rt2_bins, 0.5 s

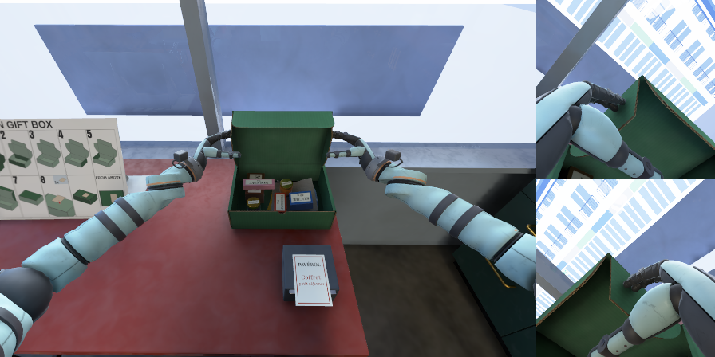R 646 -172 1031, 29 96 0, 96 -29 0, 81, tips 12 -11 103, 17 82 106, 3 89 106. L 644 92 1033, 31 -95 1, -95 -31 1, 81, tips 12 11 103, 18 -90 104, 3 -92 105. Base. Head 0 39. Camera 127 0 1408, 71 0 -70, 0 -100 0

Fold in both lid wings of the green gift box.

0 124 126 128 128 128 152 5 128 128 128 128 127 128 128 128 128 123 130 128 128 128 104 0 128 128 128 128 128 128 128 131 128 128 128 128 128 128
